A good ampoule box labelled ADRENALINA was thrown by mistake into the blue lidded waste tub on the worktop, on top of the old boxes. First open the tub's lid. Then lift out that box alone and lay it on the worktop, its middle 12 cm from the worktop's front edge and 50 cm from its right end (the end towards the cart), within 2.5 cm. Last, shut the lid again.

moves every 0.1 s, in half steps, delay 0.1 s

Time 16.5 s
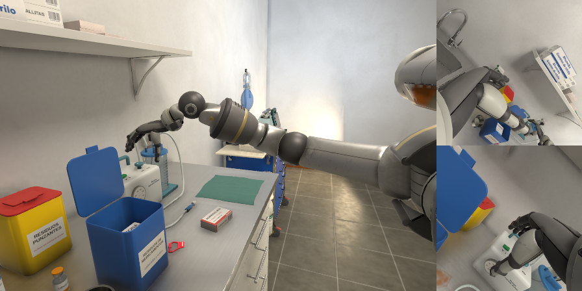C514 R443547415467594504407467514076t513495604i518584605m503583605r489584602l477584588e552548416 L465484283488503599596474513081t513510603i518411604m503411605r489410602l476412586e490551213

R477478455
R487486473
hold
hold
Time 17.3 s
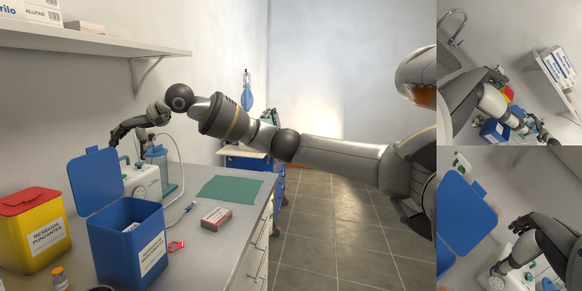C514 R438543404467594504407466513076t513495604i518584605m503583605r489584602l477584588e545544410 L465484283488503599596474513081t513510603i518411604m503411605r489410602l476412586e490551213

R467498418
R469498420501500502500
R481500430
R508500447
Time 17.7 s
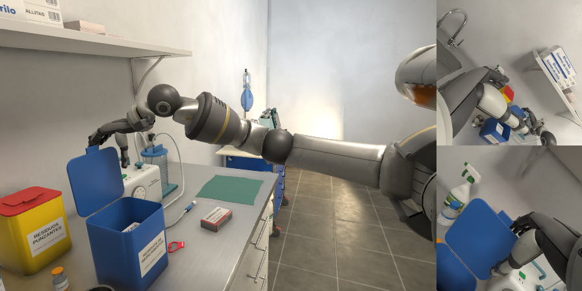C514 R432542387466594505407466513076t513495604i518584605m503583605r489584602l477584588e538543404 L465484283488503599596474513081t513510603i518411604m503411605r489410602l476412586e490551213

R534500462500498500500
R548502474501494502500
R550504479501492502500
R549508484501490502500
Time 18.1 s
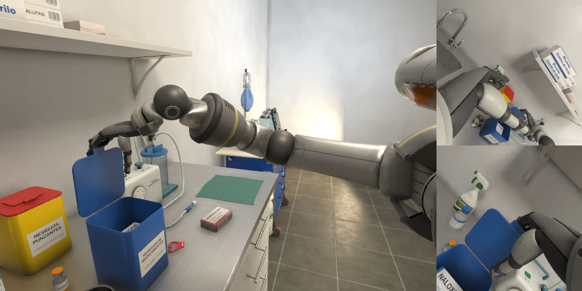C514 R439542379465593504407464510076t513495604i518584605m503583605r489584602l477584588e539544406 L465484283488503599596474513081t513510603i518411604m503411605r489410602l476412586e490551213

R549510484499488503500
R559520481499484503500
R571532479499482504500
R571546479500480506500
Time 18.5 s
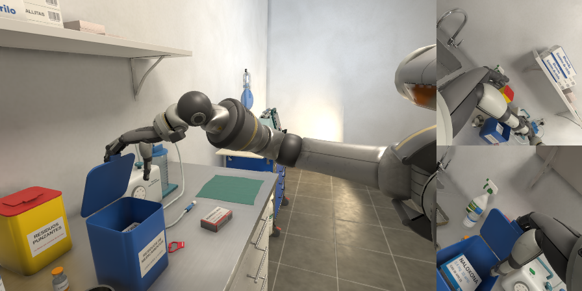C514 R451546375462593501407462501076t513495604i518584605m503583605r489584602l477584588e547548412 L465484283488503599596474513081t513510603i518411604m503411605r489410602l476412586e490551213

R563558481499480504500
R552570485499480504500
R541574489499480504500
R529570493499482503500
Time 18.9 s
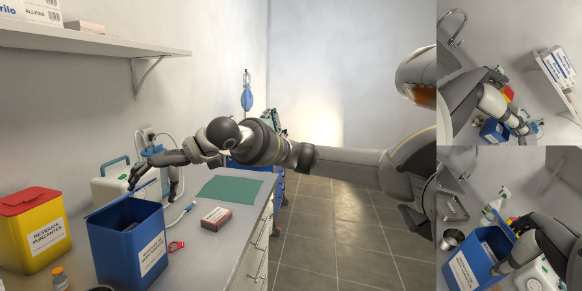C514 R464559371458591495410458487076t513495604i518584605m503583605r489584602l477584588e561556420 L465484283488503599596474513081t513510603i518411604m503411605r489410602l476412586e490551213

R518562496499486503500
R510548499499490503500
R504532501501494502500
R501516502
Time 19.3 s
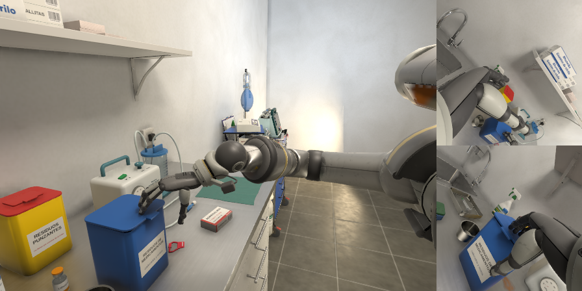C514 R467571370457590490413456479076t513495604i518584605m503584605r489584602l477584588e569563422 L465484283488503599596474513081t513510603i518411604m503411605r489410602l476412586e490551213

hold
R498506501499500498500
Rm501498500
R498502501
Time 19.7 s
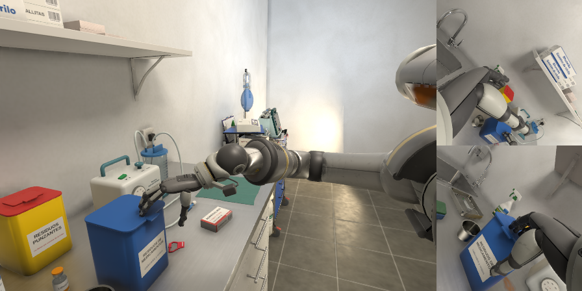C514 R468572370456589490413455479077t513495604i518585605m503585605r489584602l477584588e570563422 L465484283488503599596474513081t513510603i518411604m503411605r489410602l476412586e490551213

R501488504i500498501
R505472509499500496500m501497501
R513456521499500496500m500499500
R521450533501502496500i500501500
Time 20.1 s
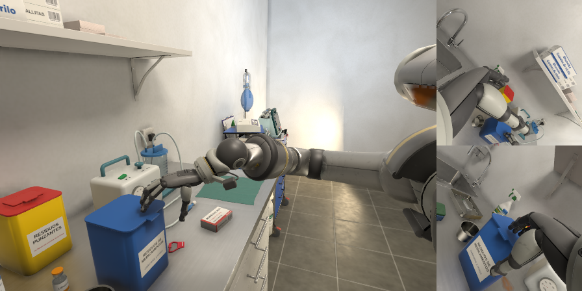C514 R468568372458590489412456479075t513495604i518583606m504583605r489584602l477584588e571562422 L465484283488503599596474513081t513510603i518411604m503411605r489410602l476412586e490551213

R532446546502506493500i500501500
R538444559502508493500m500501500
R541446562502508493500
R538452557500508494500
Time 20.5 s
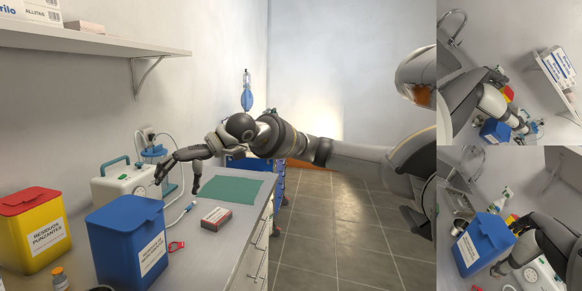C514 R476556383461592492410461482076t513495604i518584606m504583605r489584602l477584588e577554426 L465484283488503599596474513081t513510603i518411604m503411605r489410602l476412586e490551213

R529464543501506496500
R518476528
R509488514
hold
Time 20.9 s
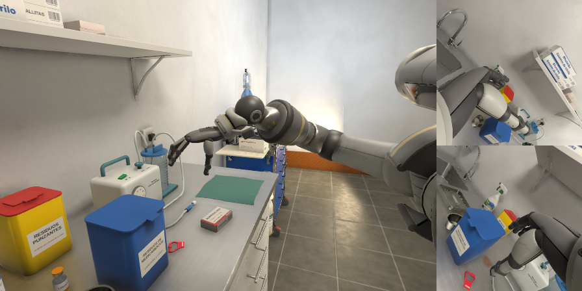C514 R481549391463593494408463485076t513495604i518584606m504584605r489584602l477584588e583549428 L465484283488503599596474513081t513510603i518411604m503411605r489410602l476412586e490551213

hold
hold
hold
hold
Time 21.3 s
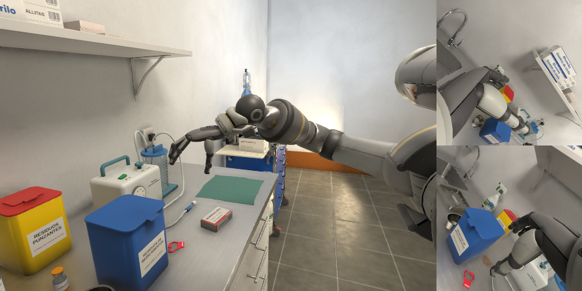C514 R482549391464593494408463485076t513495604i518584606m504584605r489584602l477584588e584549428 L465484283488503599596474513081t513510603i518411604m503411605r489410602l476412586e490551213

hold
hold
hold
hold
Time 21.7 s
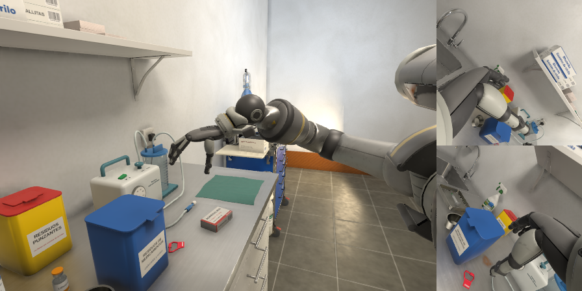C514 R482549391464593494408463485076t513495604i518584606m504584605r489584602l477584588e584549428 L465484283488503599596474513081t513510603i518411604m503411605r489410602l476412586e490551213

hold
hold
hold
hold
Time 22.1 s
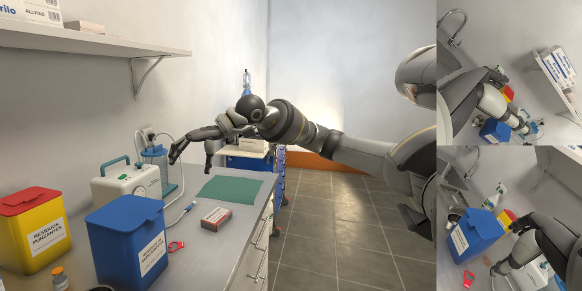C514 R482549391464593494408463485076t513495604i518584606m504584605r489584602l477584588e584549428 L465484283488503599596474513081t513510603i518411604m503411605r489410602l476412586e490551213

hold
hold
hold
hold
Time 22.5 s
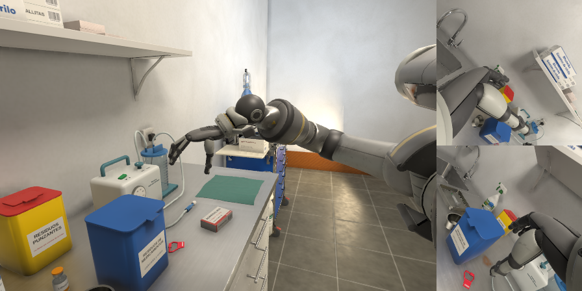C514 R482549391464593494408463485076t513495604i518584606m504584605r489584602l477584588e584549428 L465484283488503599596474513081t513510603i518411604m503411605r489410602l476412586e490551213

done
